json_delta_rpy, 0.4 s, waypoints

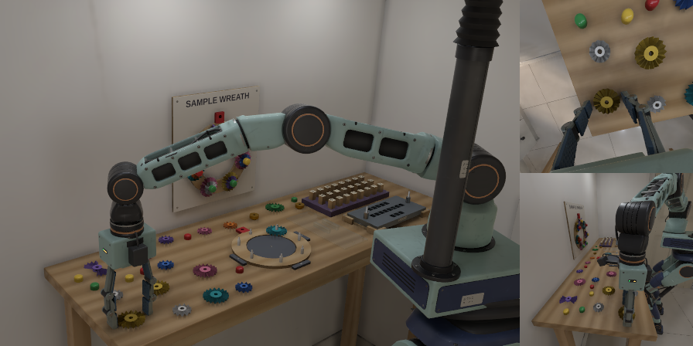R 163 673 804, 0 0 -100, 36 -93 0, 67. Base. Camera -856 788 1490, 88 -33 -35, -33 -94 5

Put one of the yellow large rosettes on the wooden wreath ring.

{"arm": {"position": {"x": -0.1, "y": -0.8, "z": -0.6}, "grip": 0.37}}
